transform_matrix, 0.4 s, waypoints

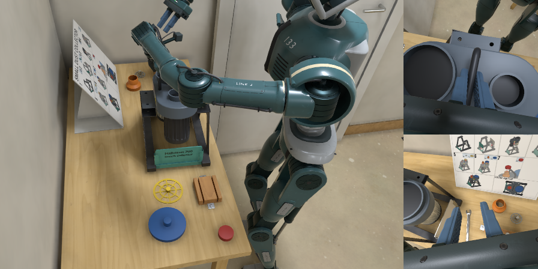R 547 -331 326, 51 51 -69, 71 -71 0, 32. L 450 -51 297, -48 -15 -87, -29 96 -1, 12. Base. Camera 298 965 1084, 3 -70 -72, -99 -11 6
right matrix: 0.488 0.708 0.510 0.547 0.488 -0.706 0.514 -0.331 0.724 -0.002 -0.690 0.326; gripper: 0.032
left matrix: -0.830 -0.292 -0.475 0.450 -0.251 0.956 -0.150 -0.051 0.498 -0.005 -0.867 0.297; gripper: 0.012
base: 0.000 0.000 0.000

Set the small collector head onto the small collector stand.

right matrix: 0.487 0.708 0.511 0.546 0.488 -0.706 0.514 -0.331 0.725 -0.001 -0.689 0.327
left matrix: -0.826 -0.293 -0.482 0.446 -0.251 0.956 -0.151 -0.046 0.505 -0.003 -0.863 0.298; gripper: 0.000
